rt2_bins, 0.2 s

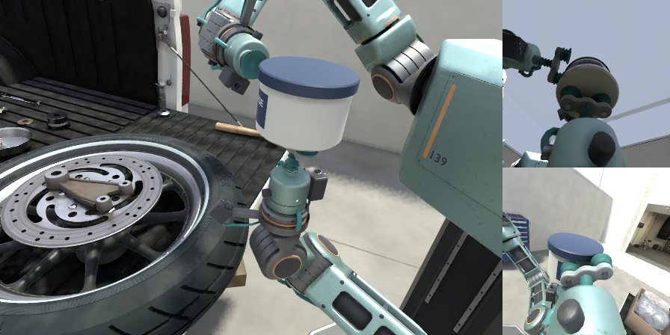R 475 -88 475, 7 100 0, 88 -6 47, 40. L 455 -39 423, 0 -1 100, 8 100 1, 0. Camera 666 258 592, -39 -75 -53, -91 41 9

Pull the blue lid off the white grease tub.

0 128 130 130 128 128 128 0 128 128 128 128 128 128 255
